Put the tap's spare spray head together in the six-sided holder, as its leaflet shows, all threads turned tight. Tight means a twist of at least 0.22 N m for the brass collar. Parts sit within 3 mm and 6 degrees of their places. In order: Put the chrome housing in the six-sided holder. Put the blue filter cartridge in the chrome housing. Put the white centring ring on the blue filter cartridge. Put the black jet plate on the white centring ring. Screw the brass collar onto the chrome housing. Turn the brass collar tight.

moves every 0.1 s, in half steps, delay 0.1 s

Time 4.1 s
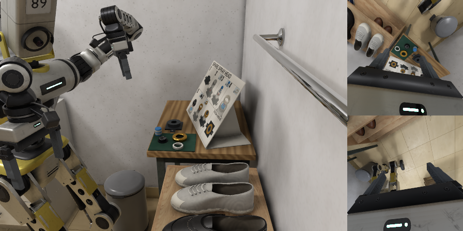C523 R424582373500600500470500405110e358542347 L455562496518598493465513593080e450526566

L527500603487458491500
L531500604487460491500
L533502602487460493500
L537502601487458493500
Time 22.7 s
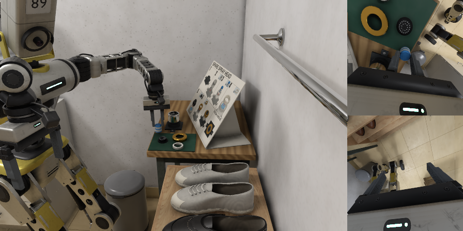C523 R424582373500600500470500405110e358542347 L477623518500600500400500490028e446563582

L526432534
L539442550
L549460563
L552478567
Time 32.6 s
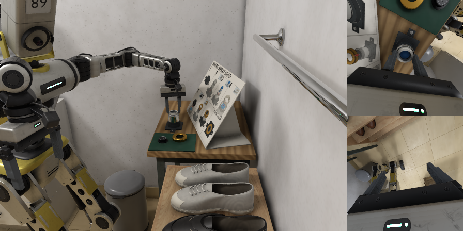C523 R424582373500600500470500405110e358542347 L494618540500600500400500491041e440562587

hold
L500504500
hold
L500504500
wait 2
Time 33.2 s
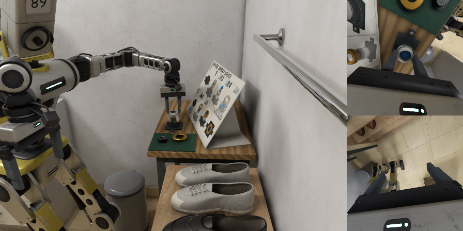C523 R424582373500600500470500405110e358542347 L494618539500600499400500491041e440562587

L500502502
L500500502
L500500502
hold
L500502502
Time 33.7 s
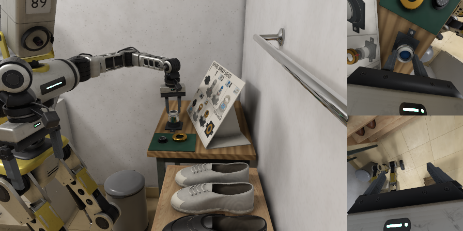C523 R424582373500600500470500405110e358542347 L494618540500600500400500491041e440562587

hold
L500504500
hold
hold
hold
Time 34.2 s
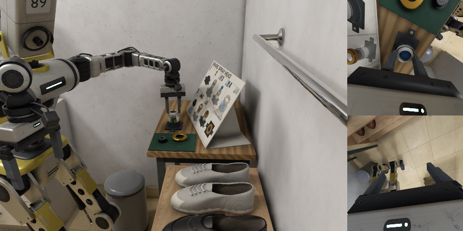C523 R424582373500600500470500405110e358542347 L494618540500600499400500491041e440562587

L502504502502470500500e502494500
L502504502502442500500
L502500500500432498500
L500498502500440500500
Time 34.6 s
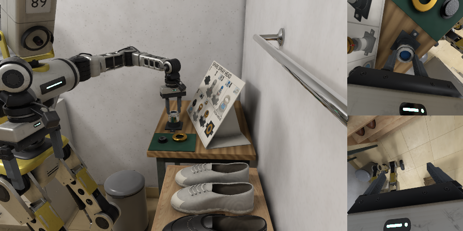C523 R424582373500600500470500405110e358542347 L495619540500600500407500464041e440561587

L498500502500488500500
L498502500500540500500
L500500498500566500500
L500500498500566500500
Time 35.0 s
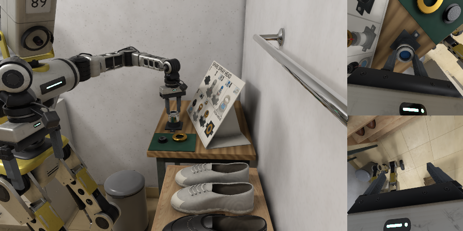C523 R424582373500600500470500405110e358542347 L494619540500600500406500466041e440562587

L500500498500540500500
L500500500500514500500
hold
hold
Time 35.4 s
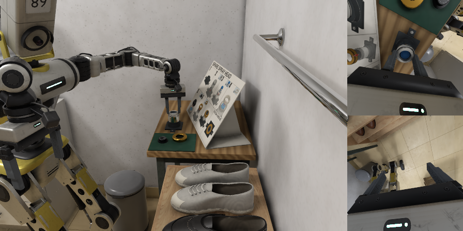C523 R424582373500600500470500405110e358542347 L494619540500600500400500491041e440562587

L500500500500500500513
hold
hold
hold
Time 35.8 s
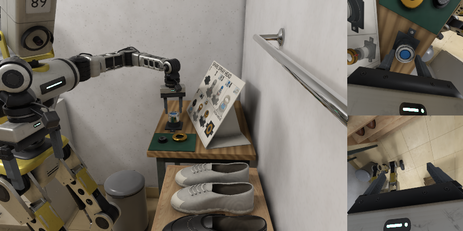C523 R424582373500600500470500405110e358542347 L494619540500600500400500491054e440562587

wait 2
L498486489500508500500
L493472474500518500500
L484474448500526500500
L476484424500532500500e533494478
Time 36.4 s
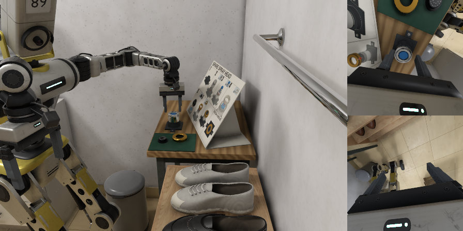C523 R424582373500600500470500405110e358542347 L493615536500600500400500500054e441562586

L471496407500536500500e543492466
L468508402500536500500
L470524402500534500500
L473538411500534502500
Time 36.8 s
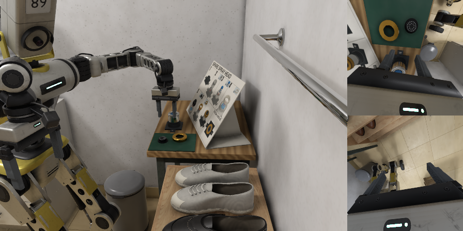C523 R424582373500600500470500405110e358542347 L487615516500600500404500526054e449561579

L479550433500536502500
L486554457498534500500
L492544478498528500500
L497530493498522500500
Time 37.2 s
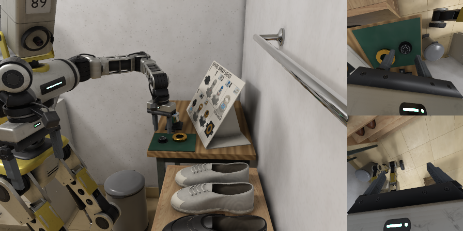C523 R424582373500600500470500405110e358542347 L483626503500600500413500550054e457565570

L500516500500514500500
L500504500500504500500
L500500500
hold
hold
